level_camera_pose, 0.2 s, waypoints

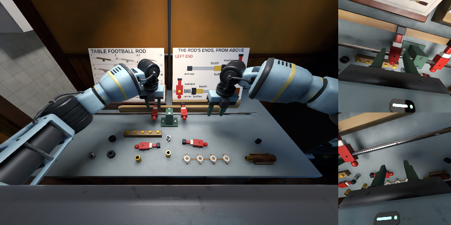R 223 398 376, 0 100 1, 100 0 0, 48. L -82 418 442, 0 100 1, 100 0 0, 48. Base. Head 0 46. Camera 1429, 0 72 69, 100 0 0
R556599344500600501600500500048 L479605361500600501600500500048 B500500500 E500500

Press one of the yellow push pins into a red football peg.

L473603356500600501600500500048
